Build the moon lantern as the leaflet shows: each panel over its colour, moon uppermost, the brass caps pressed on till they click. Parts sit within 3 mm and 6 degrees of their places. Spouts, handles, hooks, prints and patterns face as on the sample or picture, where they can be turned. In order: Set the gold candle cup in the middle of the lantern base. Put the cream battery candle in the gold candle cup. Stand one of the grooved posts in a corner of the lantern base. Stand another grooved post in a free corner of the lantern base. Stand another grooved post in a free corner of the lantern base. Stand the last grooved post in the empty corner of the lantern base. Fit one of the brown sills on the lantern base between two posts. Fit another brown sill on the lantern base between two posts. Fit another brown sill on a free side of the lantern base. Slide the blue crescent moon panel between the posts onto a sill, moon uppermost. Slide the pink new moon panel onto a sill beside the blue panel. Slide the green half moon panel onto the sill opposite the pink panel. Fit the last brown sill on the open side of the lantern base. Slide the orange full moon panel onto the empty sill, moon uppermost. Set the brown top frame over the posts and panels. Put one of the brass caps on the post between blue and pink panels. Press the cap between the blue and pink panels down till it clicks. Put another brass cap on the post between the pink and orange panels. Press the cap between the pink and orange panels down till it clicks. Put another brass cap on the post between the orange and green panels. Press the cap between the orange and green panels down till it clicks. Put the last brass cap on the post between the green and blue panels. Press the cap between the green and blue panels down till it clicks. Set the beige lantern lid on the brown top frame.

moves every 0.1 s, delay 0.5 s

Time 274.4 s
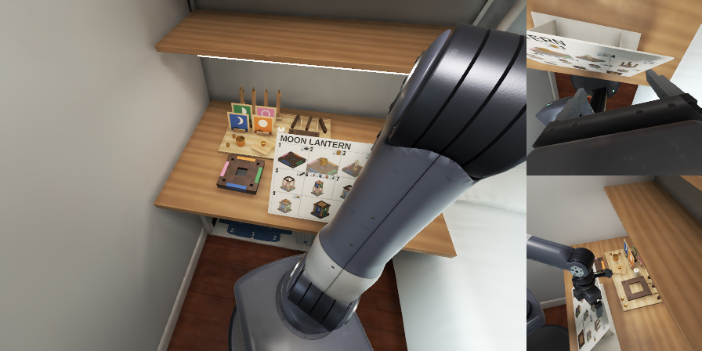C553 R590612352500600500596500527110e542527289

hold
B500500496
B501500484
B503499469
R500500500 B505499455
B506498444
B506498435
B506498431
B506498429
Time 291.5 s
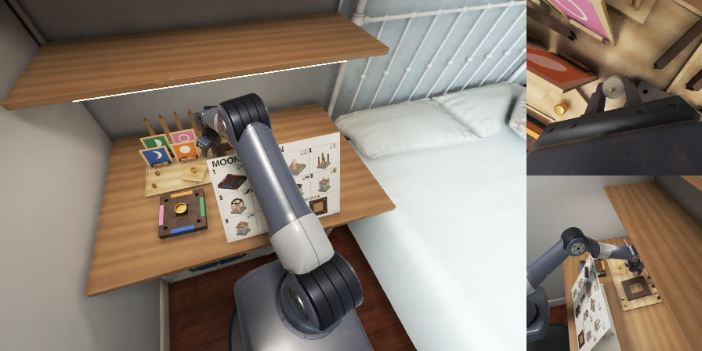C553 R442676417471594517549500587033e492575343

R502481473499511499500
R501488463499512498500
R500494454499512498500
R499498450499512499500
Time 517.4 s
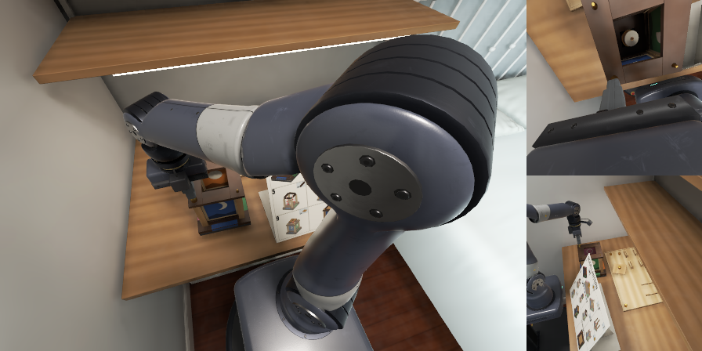C553 R458614323500600501596500527000e522525277

R473522531501500501500
R473528532
R476531533
R479534533
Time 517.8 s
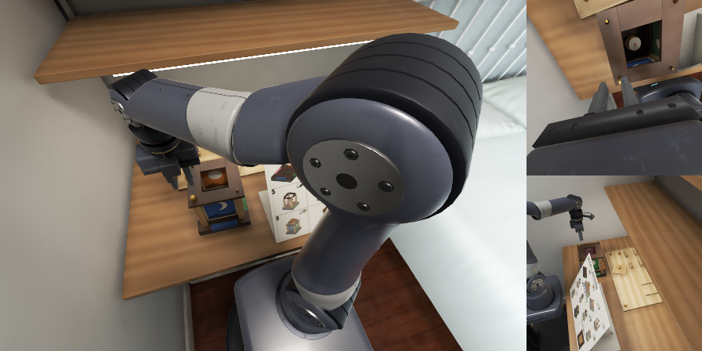C553 R455608326499600501596501527025e520525278

R482536533
R488536533500500500500
R492537534
R496535531500500500500
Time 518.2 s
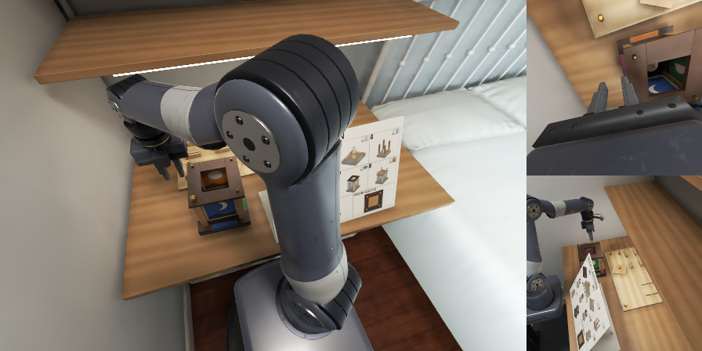C553 R442618341499600502596501527027e506529290

R499531526499500499500
R500523519
R500516512
R501507505
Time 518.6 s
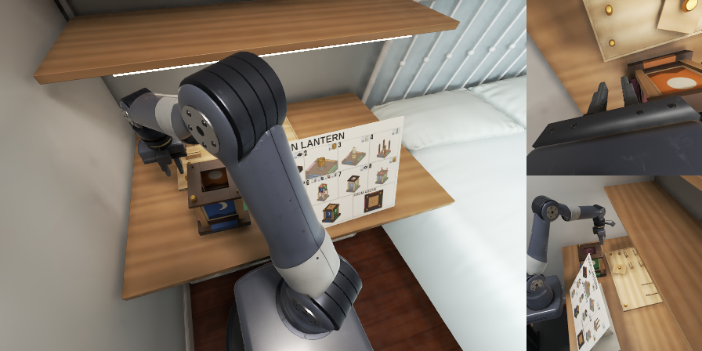C553 R435634356499600501596501527027e493538303

hold
hold
hold
R501499500
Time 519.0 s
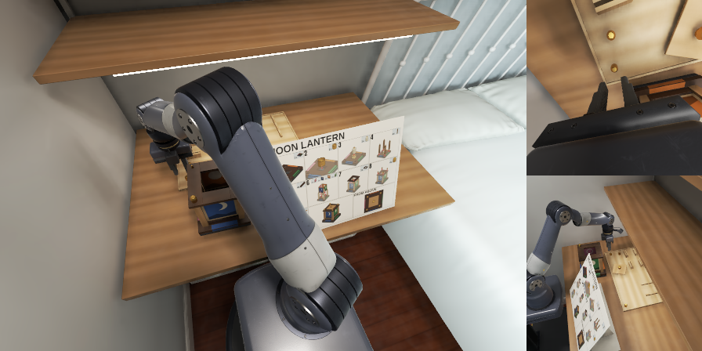C553 R434647366500600500596500527027e486547314

R501500500
R501506502
R501513503
R502519503
R502522502
R501520501
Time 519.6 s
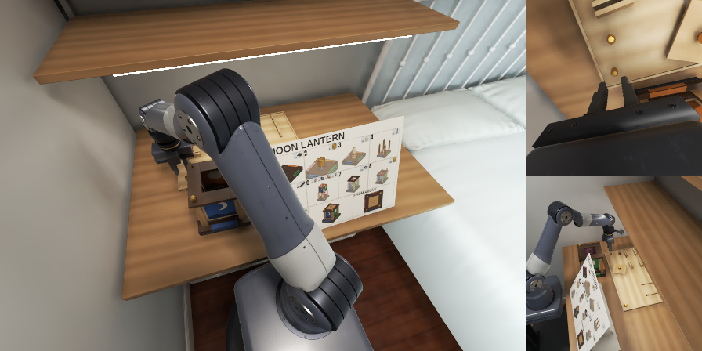C553 R434648367500600500596500527027e486548315

R501514500
R501507499
hold
hold
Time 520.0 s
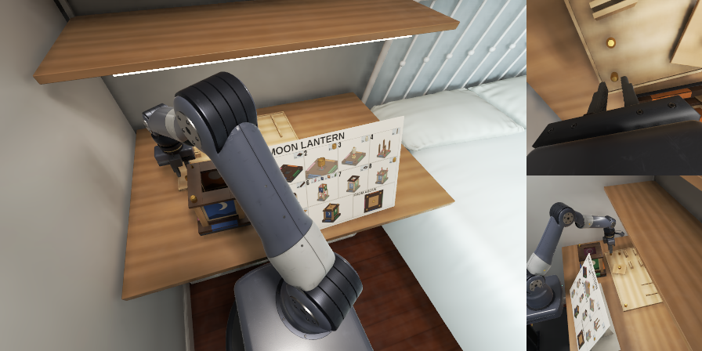C553 R434653369500600500596500527027e484551317

R501499500500500500473
hold
hold
hold
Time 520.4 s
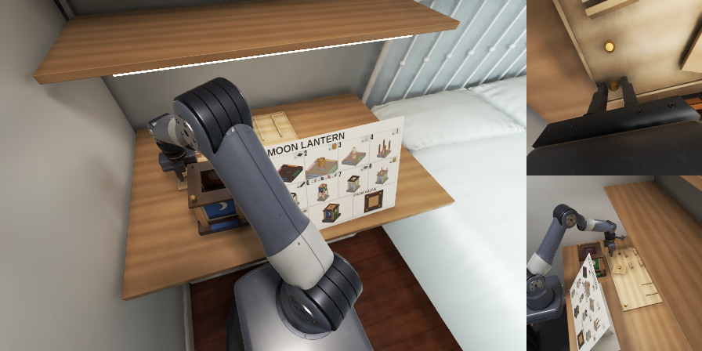C553 R434660369500600500596500527027e482554319

hold
hold
hold
hold
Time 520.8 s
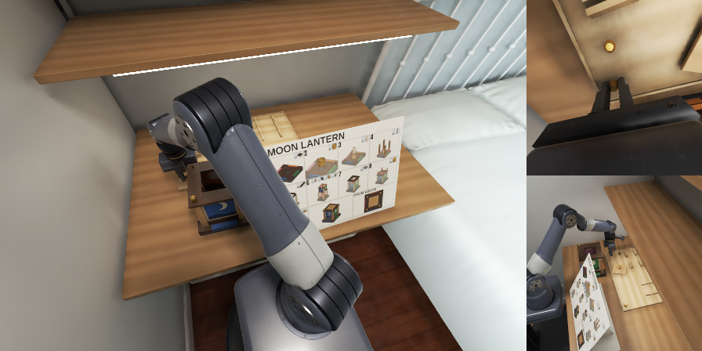C553 R434660369500600500596500527015e482554319

R501498499
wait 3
R501491500
R501481499
R502470498501500501500
R502462496501499501500
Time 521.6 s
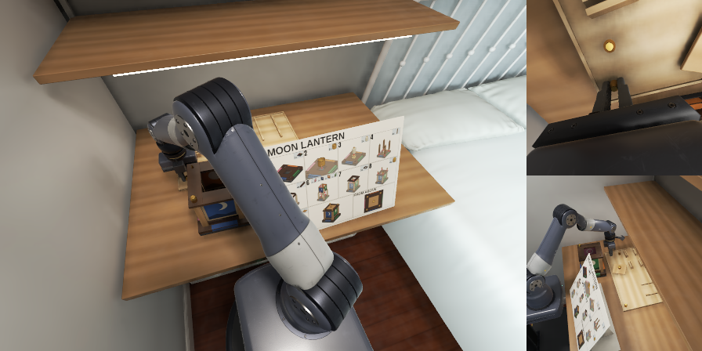C553 R434660369500600500596500527015e482554319

R504456491501499501500
R507454485501499502500
R509453481502498502500
R511454479
R515456478501499501500
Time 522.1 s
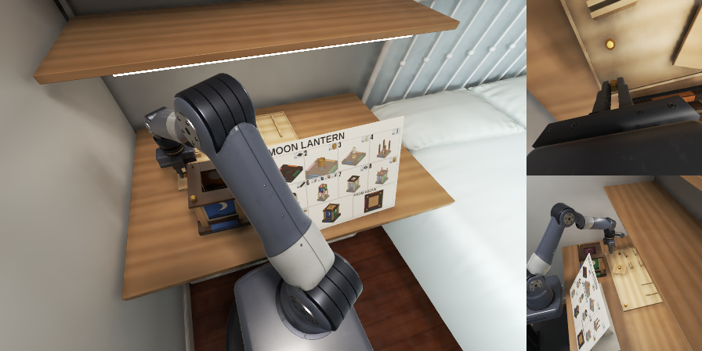C553 R434653369500600501596500527015e485550317

R519459478500500500500
R524467480498501499500
R528476484497502498500
R524485489498502497500
